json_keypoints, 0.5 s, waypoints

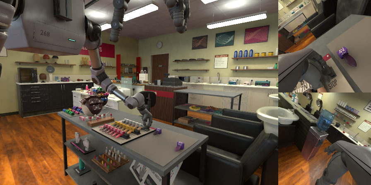R 541 -209 504, 6 12 -99, 100 3 7, 96, tips 15 -12 123, 26 105 124, 5 106 125, -16 106 122, -40 102 103. L 260 556 43, 0 -20 -98, -37 -91 19, 21, tips 16 -29 124, 22 -65 125, 5 -64 124, -12 -43 56, -28 -41 50. Base. Camera 639 -451 431, -40 91 -13, 91 41 1
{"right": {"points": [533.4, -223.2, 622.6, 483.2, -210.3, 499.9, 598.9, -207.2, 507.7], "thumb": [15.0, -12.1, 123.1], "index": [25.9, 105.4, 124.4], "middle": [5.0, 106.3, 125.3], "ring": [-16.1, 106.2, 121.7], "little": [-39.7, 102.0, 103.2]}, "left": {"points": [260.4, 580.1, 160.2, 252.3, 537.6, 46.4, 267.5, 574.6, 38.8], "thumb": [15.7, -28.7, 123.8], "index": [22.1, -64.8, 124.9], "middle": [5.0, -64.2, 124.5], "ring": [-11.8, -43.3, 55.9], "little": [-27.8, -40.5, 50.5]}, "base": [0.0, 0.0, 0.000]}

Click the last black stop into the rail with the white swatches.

{"right": {"points": [533.4, -223.4, 622.7, 483.2, -210.4, 499.9, 598.9, -207.3, 507.7]}, "left": {"points": [259.1, 574.8, 155.8, 253.7, 547.6, 38.3, 263.5, 571.3, 35.2], "thumb": [19.9, -62.8, 108.6], "index": [20.1, -45.9, 118.0], "middle": [5.0, -46.7, 116.5], "ring": [-11.7, -42.9, 55.9], "little": [-27.6, -40.6, 50.4]}}
